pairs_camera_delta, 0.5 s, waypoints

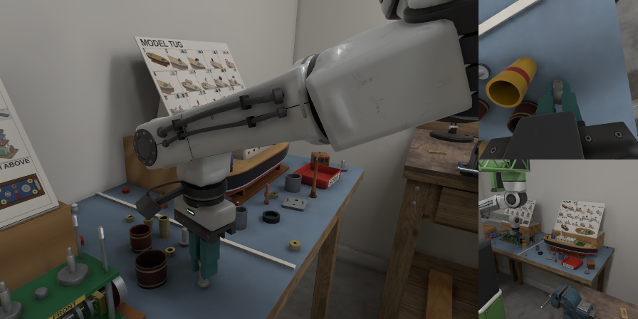R -58 174 521, -3 95 32, 70 25 -67, 15. Base. Camera 376, 3 -95 -32

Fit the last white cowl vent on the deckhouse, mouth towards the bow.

position x=+10 y=-104 z=+8 rotation rx=+0.5 ry=-13.3 rz=-4.5 grip=-6 | base forward=+0 left=+0 turn_left=+0.0
